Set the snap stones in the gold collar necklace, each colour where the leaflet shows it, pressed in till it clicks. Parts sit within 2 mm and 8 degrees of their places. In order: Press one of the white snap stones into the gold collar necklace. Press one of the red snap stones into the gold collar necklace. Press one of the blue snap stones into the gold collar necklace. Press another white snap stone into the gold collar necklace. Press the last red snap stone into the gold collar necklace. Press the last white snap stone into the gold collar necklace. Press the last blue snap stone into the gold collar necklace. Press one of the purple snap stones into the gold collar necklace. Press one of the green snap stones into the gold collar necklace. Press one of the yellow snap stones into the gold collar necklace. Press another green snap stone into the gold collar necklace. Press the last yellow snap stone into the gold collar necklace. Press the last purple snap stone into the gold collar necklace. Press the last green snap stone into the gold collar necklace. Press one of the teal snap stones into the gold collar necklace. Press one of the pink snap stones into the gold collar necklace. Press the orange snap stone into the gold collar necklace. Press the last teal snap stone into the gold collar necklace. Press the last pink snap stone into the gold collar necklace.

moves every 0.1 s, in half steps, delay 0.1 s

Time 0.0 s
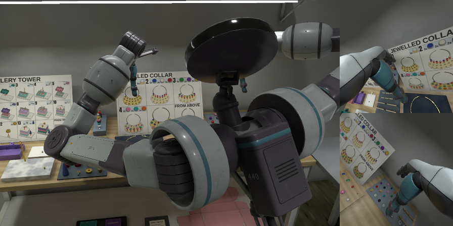C528 R579642586500600500446500584119t521486652i530630654m506630655e695569510 L455637565500600500554500416119t521514652i530370654m506370654e414654472

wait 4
R502500498500500502500e508514500
R504500499499500504500e512524500
R504498499499500504500e512526500
R502498498499502504500e512528502
R500500498497502504500e516532503
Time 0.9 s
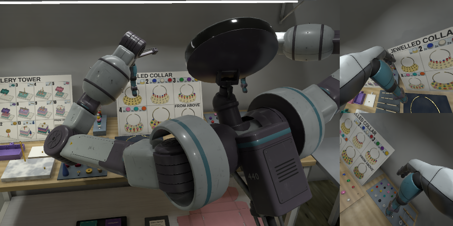C528 R580641585498600499446500584119t521486652i530630654m506630655e697573510 L455637565500600500554500416119t521514652i530370654m506370654e414654472

R500500498497500506500e515538505
R501500496499500506500e515544505
R497500495499500506500e515546507
R495500495497498506500e512546511
R491500494497496507500e512552512
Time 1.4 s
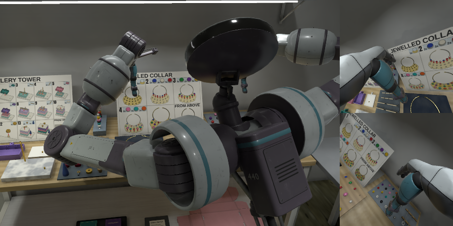C528 R580641585494600498447498585119t521486652i530630654m506630655e701583511 L455637565500600500554500416119t521514652i530370654m506370654e414654472

R489498494497496507500e511556516
R487498491497496506500e506558522
R481498492497496506500e503560527
R478500490497494506500e501564529
R473496491499492506500e496562532
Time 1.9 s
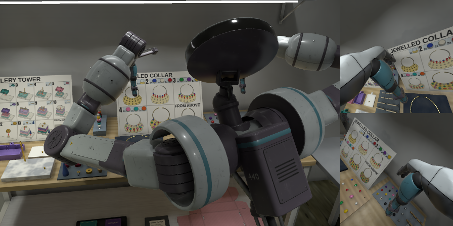C528 R576641582487599495444497583119t521486652i530630654m506630655e703597515 L456637565500600500554500416119t521514652i530370654m506370654e414654472

R470494488499492506500e491558535
R466492487499490506500e486554538
R462492485499488504500e482550541
R460490484499488504500e477548546
R457488481500488502500
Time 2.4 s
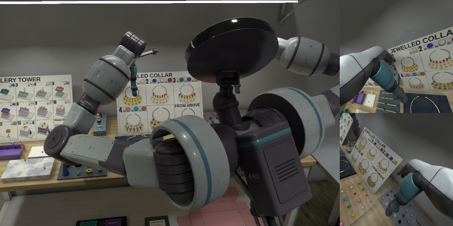C528 R568639579483598493438495578119t521486652i530630654m506630655e700612524 L455637565500600500554500416119t521514652i530370654m506370654e414654472

R455484481502488502500
R455486479500486500500
R455482479502486500500e464528550
R455480479502486498500e462518548 Le500498500
R458478477504486499500e458510547
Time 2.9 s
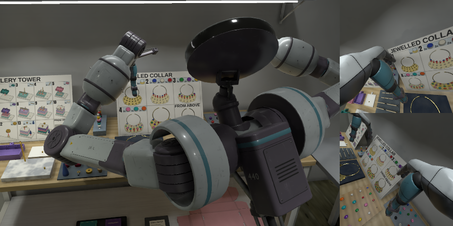C528 R557635574482598492429493570119t521486652i530630654m506630655e692621537 L455637565500600500554500416119t521514652i530370654m506370654e414653472

R456476475505484497500e456510550
R456478473505484497500e456504547
R460480476505486497500e459498541
R464478477507488497500e458496539
R468478477507488495500e458490537
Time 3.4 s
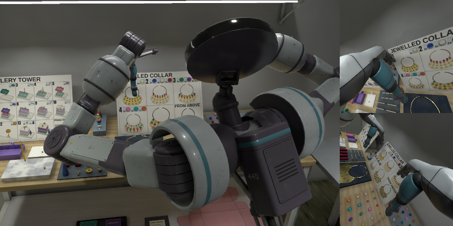C528 R546630568486599494421492560119t521486652i530630654m506630655e681623549 L455637565500600500554500416119t521514652i530370654m506370654e414654472

R470480478507488495500e463486532
R472482478507490495500e466484528
R475482481507492495500e466484526
R479484482505492497500e471486521
R481486484505492497500e474490519
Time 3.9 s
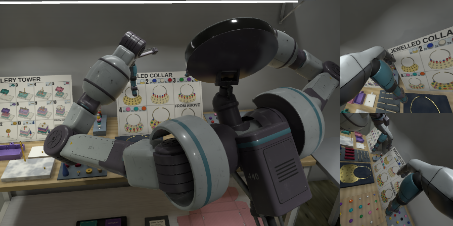C528 R538625563490600499415492552119t521486652i530630654m506630655e671619557 L455637565500600500554500416119t521514652i530370654m506370654e414653472

R484488487505494497500e479490516
R486488489505496497500e479486514
R490492490503496496500e488488510
R493494493502496498500
R497498495
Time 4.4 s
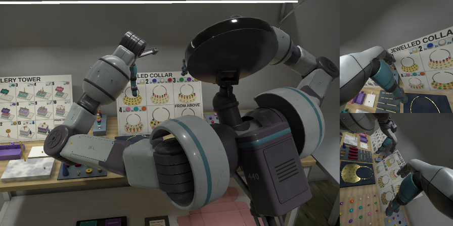C528 R535621559493600503412493547119t521486652i530630654m506630655e665616561 L455637565500600500554500416119t521514652i530370654m506370654e414654472

R498498498
hold
hold
hold
B497502497
B489507489
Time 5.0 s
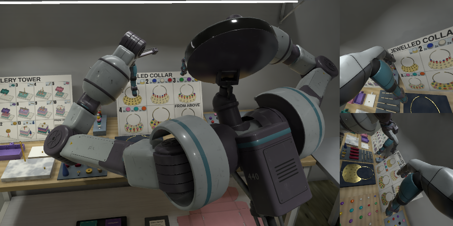C528 R534621559494600503412493547119t521486652i530630654m506630655e665616562 L455637565500600500554500416119t521514652i530370654m506370654e414654472

B478514478
B467521467
B458528459
B452533452
B447536447
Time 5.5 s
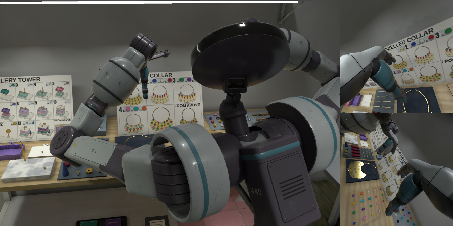C528 R549621544494600503417493555119t521486652i530630654m506630655e677616538 L471637558500600500544500410119t521514652i530370654m506370654e419654470

B446537444
B446537445
B449535448
B453532453
B461527460
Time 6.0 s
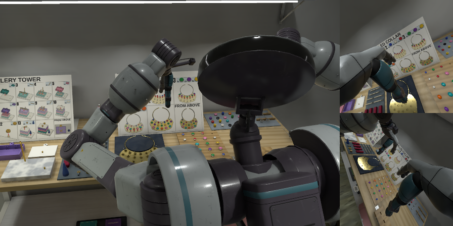C528 R571621511494600505429492570119t521486652i530630654m506630655e696616481 L498637540500600500526500404119t521514652i530370654m506370654e430653465

B470520469
B480513480
B491505491
hold
hold
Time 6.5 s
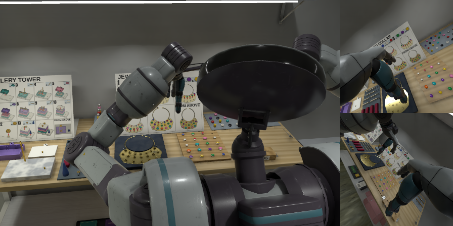C528 R579621496495600506435492576119t521486652i530630654m506630655e701616451 L508636531500600501518501402119t521514652i530370654m506370654e435654461

hold
hold
hold
hold
hold
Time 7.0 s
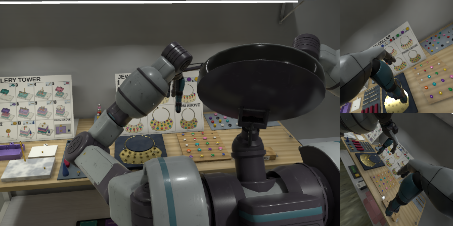C528 R579621497495600505435493576119t521486652i530630654m506630655e701616452 L508637531500600500519500402119t521514652i530370654m506370654e435654461

hold
hold
hold
E507497
E529486
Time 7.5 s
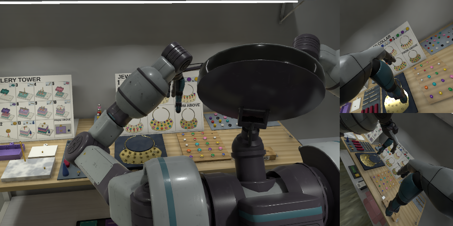C528 R579621497495600505435493576119t521486652i530630654m506630655e701616451 L508637531500600500519500402119t521514652i530370654m506370654e435654461

E560472
E585460
E592457
E575465
hold
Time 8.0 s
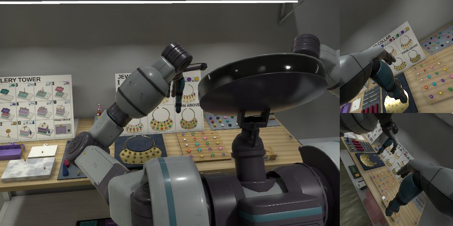C528 R579621497495600505435493576119t521486652i530630654m506630655e701616451 L508637531500600500518500402119t521514652i530370654m506370654e435654461

hold
hold
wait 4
Rm500499500
Ri498500500m500485501
Ri495500500m500447484
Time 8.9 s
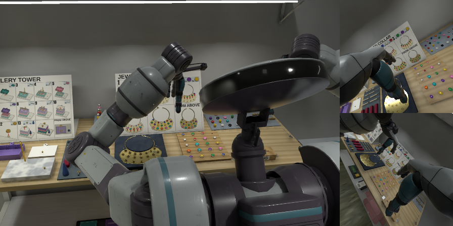C528 R579621497495600505435493576119t521486652i530630654m506630654e701616451 L508637531500600500518500402119t521514652i530370654m506370654e435654461

Ri493500499m502430455
Ri494500499m503446446
Rm502477460
hold
Rm500498492
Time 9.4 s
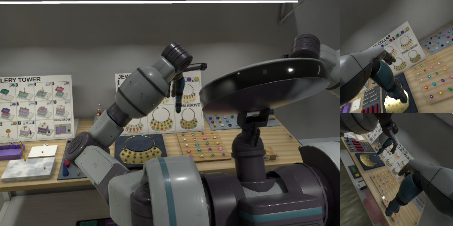C528 R579621497495600505435493576085t521486652i522629653m508556602e701616451 L508637531500600500518500402119t521514652i530370654m506370654e435654461

Rm500500494
hold
Rt500502501i499490502 L496500499
Rt500506501i500487502 L486500492e473484486
R498502501t500509501i500486501 L469500484e446468471
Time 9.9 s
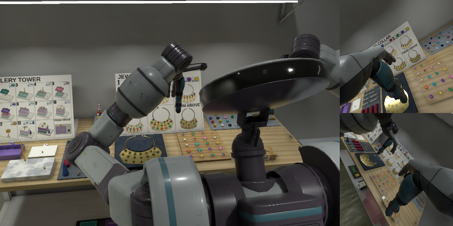C528 R579621497495600505435493576084t521486652i522627653m508555593e701616451 L508637531500600500518500402119t521514652i530370654m506370654e434654461

R490512506t500511501i500489500 L446498471e418454451
R480524513500498500500t500511501i500490500 L426500460e399448429
R469542523i500489497 L410498451e385436409
R458558532500498500500t500504498i501489491 L398498448e382428390
R448574538500496500500t500506499i502490486 L395498445e398446386
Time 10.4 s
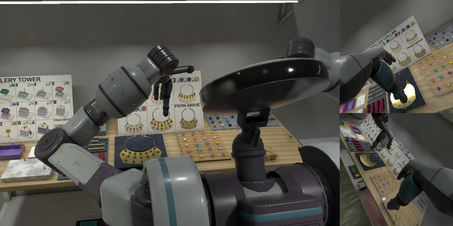C528 R575626500495600505435493575058t522501654i522606654m508555593e699618454 L493637523499600501518501402119t521514652i530370654m506370654e413642447

R443580543501496498500t500509499i503491484 L395498443e415474386
R442584547501496498500t500509498i502491489 L397500443e430492390
R440586548502496501500t500510492i501491495 L397500445e437496388
R440586548502496501500t502511485i501490499 L397498445e444492386
R440584546502496501500t502511482i501490500 L397498445e449490381
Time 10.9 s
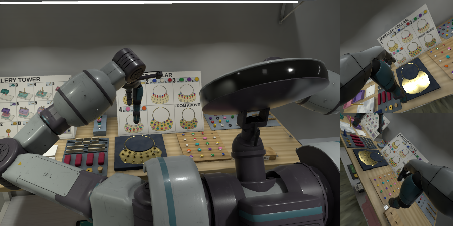C528 R561646511495600504432494573038t522513651i525589635m508555593e690626466 L466637509500600501518501402119t521514652i530370654m506370654e392634418

R440584546502496501500t502510487i501495500 L397498445e456484378
R440584546502496501500t500509494i500496500 L397500445e464486379
R442586547502496501500t500509499i500498500 L399500444e471484376
R440576548502496501500t500507500 L399500444
R432550552502494501500t500503500 L397498444
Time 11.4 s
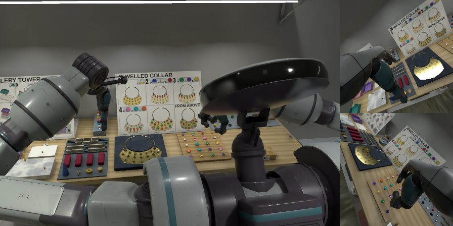C528 R545668523495600504429494570017t524530633i526580635m508555593e677637476 L440636495500600501518501402119t521514652i530370654m506370654e381631386

R429524556502494501500t500503500 L398498446
R437510551502496501500t500503500 L404500449
R450512538502498501500t501500500 L413500454
R469516525502498501500t501502499i501497499m500500499 L428498460
R484518514t500501500i500500501m501500500 L444498469
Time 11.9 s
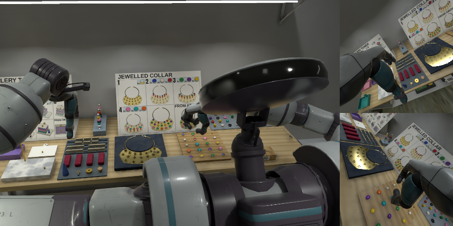C528 R529676535495600504426494567011t524535633i526579635m508555593e661642486 L415636481500600500518500402119t521514652i530370654m506370654e379620355

R496514507t500501500i500499500e498502501 L460500479
R499510502t499501500i499502500m500500501e504498499 L476500487
Ri500501500 L489500495
Rt500501500
L500500500
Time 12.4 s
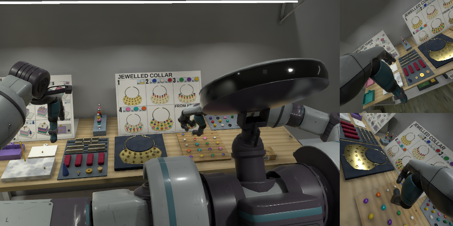C528 R527679537495600504426493567009t524537633i526579635m508555593e659643487 L405636476500600500518500402119t521514652i530370654m506370654e380615344

L500500500
R500508500
R495530503500498500500
R492552506
R492562508500498500500
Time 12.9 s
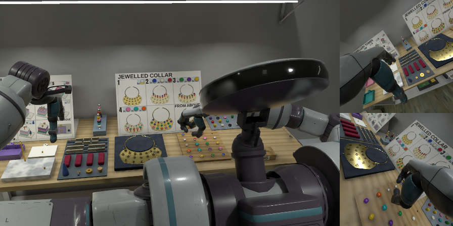C528 R526683537495600504425493566009t524537633i526579635m508555593e659645487 L405636476500600500518500402119t521514652i530370654m506370654e380615344

R494558507
R495538503
R498518501
R500504500
hold
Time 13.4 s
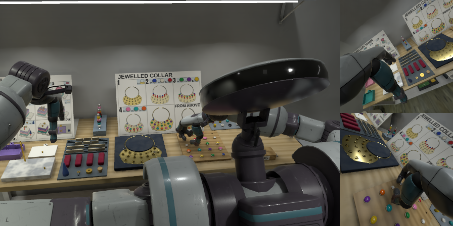C528 R525693538495600504425493566009t524537633i526579635m508555593e658651486 L405636476500600500518500402119t521514652i530370654m506370654e380615344

hold
hold
R498504499
R494506498499500502500
R494510498e498500501
R496512499
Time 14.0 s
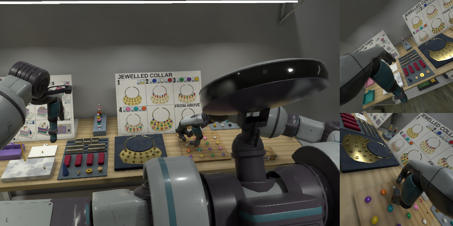C528 R524694538494600504425493566009t524537633i526579635m508555593e658651486 L405636476500600500518500402119t521514652i530370654m506370654e380615344

R498512499
R498512499
R500512500
R500512500
R500512500
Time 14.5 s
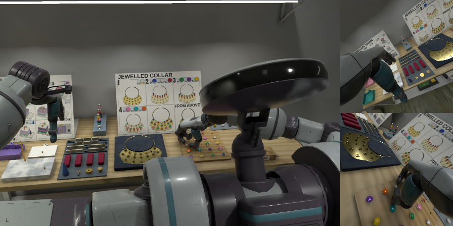C528 R524697538494600504425493566009t524537633i526579635m508555593e658652486 L405636476500600500518500402119t521514652i530370654m506370654e380615344

R500512500
R500500500
hold
hold
hold
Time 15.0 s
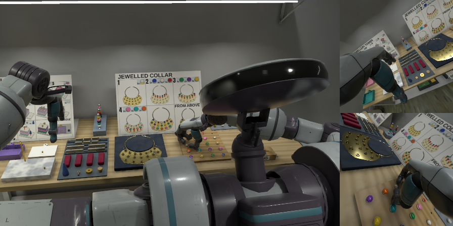C528 R524698538494600504425493566009t524537633i526579635m508555593e658653485 L405636476500600500518500402119t521514652i530370654m506370654e380615344

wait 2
R500498500t500502501i500497500
R502496501501500498500t500504500i500495500
Rt500504500
R500498500t500504500i501495500
Ri501495500
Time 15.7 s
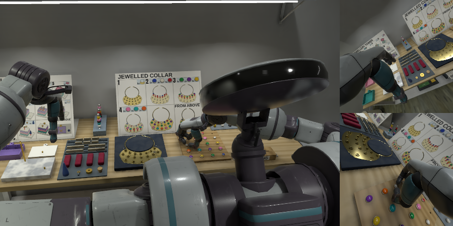C528 R524697538495600505425493566004t524541633i526575636m508555593e657652486 L405636476500600500518500402119t521514652i530370654m506370654e380615344

Rt500503500i501495500
Rt500503500i501495500
Rt500504500i500495500
Rt500500499i500499499
Rt500502498i500497498m500500498
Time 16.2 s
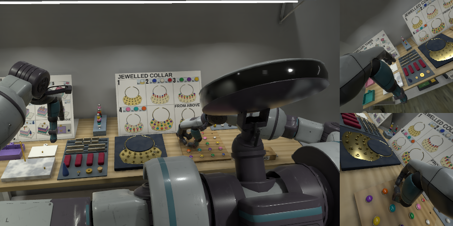C528 R524697538495600505425493566000t524544634i528569636m508555593e657652486 L405636476500600500518500402119t521514652i530370654m506370654e380615344

Rt501503497i501496497m500499496
hold
Rt501505498m500500496
Rm500500496
R501498498m500500496
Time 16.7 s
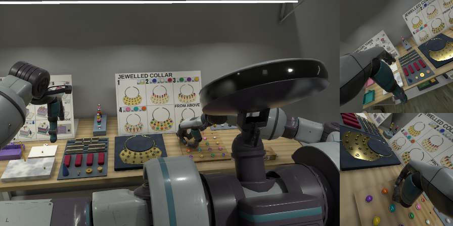C528 R524697538495600504425493566000t524543633i527569636m508554589e657652486 L405636476500600500518500402119t521514652i530370654m506370654e380615344

R499486498m500500496
R494472498
R477458494m500500496
R453454490
R424462482m500500496e437486533
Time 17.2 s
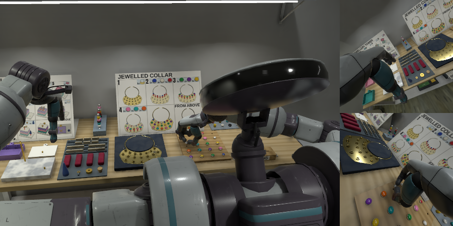C528 R523692537495600504425493566000t524544633i527570636m508554583e656651487 L406636476499600500518500402119t521514652i530370654m506370654e380615344

R402478478e420492537
R397492477m500501498e410500534
R401498476e414506529
R417502478502500501500e426506522
R434504482
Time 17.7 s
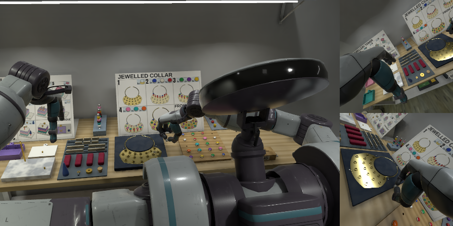C528 R500687532495600504425494566000t524544633i527570636m508555579e636649495 L405636476499600500518500402119t521514652i530370654m506370654e380615344

R453504490
R471508492
R486508496
R496508499
R500506500
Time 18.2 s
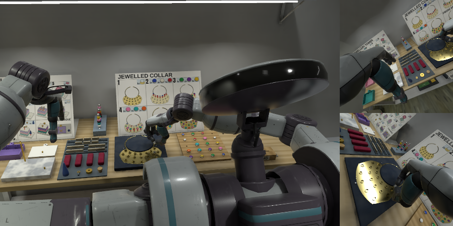C528 R488688529495600505425493566000t524544633i527570636m508555579e625651498 L405636476499600500518500402119t521514652i530370654m506370654e380615344

hold
R500500500
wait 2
R500504500500498500500
R501510502
R501512502
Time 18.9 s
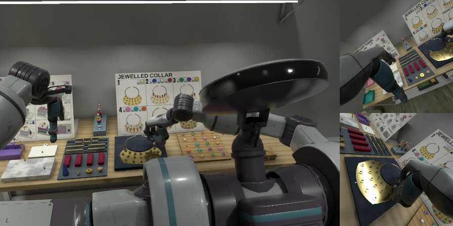C528 R488689529495600505425493565000t524544633i527570636m508555579e625652497 L405636476500600500518500402119t521514652i530370654m506370654e380615344

R501512502
R500512500
R500512500
R500512500
R500512500
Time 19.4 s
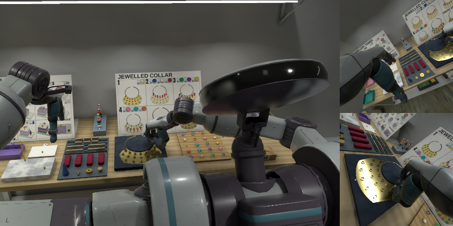C528 R489692529495600505424493565000t524544633i527570636m508555579e626654497 L405636476500600500518500402119t521514652i530370654m506370654e380615344

R500512500498500499500
R500512500
R500510500
R500510500500500500500
R500500500
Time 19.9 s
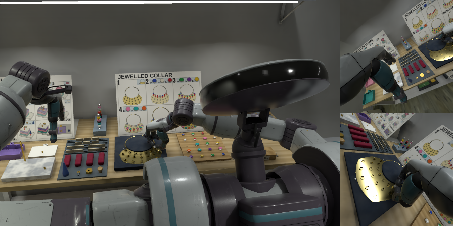C528 R489694529495600504424493565000t524544633i527570635m508555579e626655497 L405636476499600500518500402119t521514652i530370654m506370654e380615344

hold
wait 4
Rt500502499i500497499
R500496500t500500501i500499500
R500482500t500499500i500501500
R504470501
